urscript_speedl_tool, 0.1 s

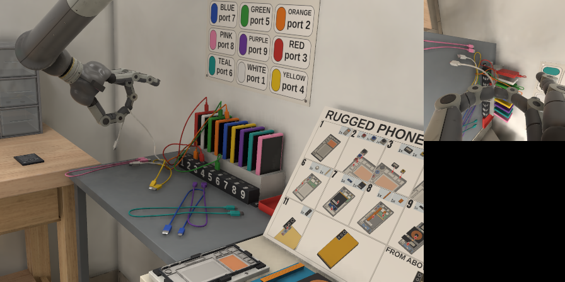R -206 290 1232, 65 58 48, 47 -81 34, 0, tips 0 -11 158, 30 94 176, 0 7 160, -30 94 176. Base. Camera 473, 1 29 96, 100 -4 0

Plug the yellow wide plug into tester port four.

speedl(in_tool([0.017, -0.085, -0.042, 0.23, -0.01, -0.01]), a=5)
rq_move(255)
set_thumb([0.000, 0.000, 0.000])
set_index([0.000, 0.000, 0.000])
set_middle([0.000, 0.000, 0.000])
set_ring([0.000, 0.000, 0.000])
set_base([0.000, 0.000, 0.00])
